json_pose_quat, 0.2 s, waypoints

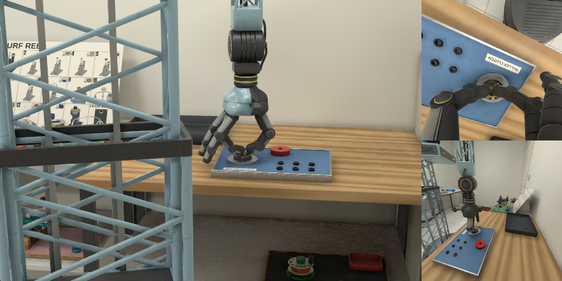R 418 -399 48, 0 0 -100, -1 100 0, 2, tips 0 -15 158, 30 106 171, 0 11 160, -30 105 171. Camera -1277 19 580, 94 -18 -28, -19 -98 -1
{"arm": {"position": [0.418, -0.399, 0.048], "rotation": [0.000, -0.004, 1.000, 0.001], "gripper": 0.002, "thumb": [0.000, -0.015, 0.158], "index": [0.030, 0.106, 0.171], "middle": [0.000, 0.011, 0.160], "ring": [-0.030, 0.105, 0.171]}}

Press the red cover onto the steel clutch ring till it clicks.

{"arm": {"position": [0.419, -0.401, 0.055], "rotation": [0.000, 0.003, 1.000, 0.001], "gripper": 0.017, "thumb": [0.000, -0.024, 0.158], "index": [0.030, 0.120, 0.161], "middle": [0.000, 0.020, 0.160], "ring": [-0.030, 0.119, 0.161]}}
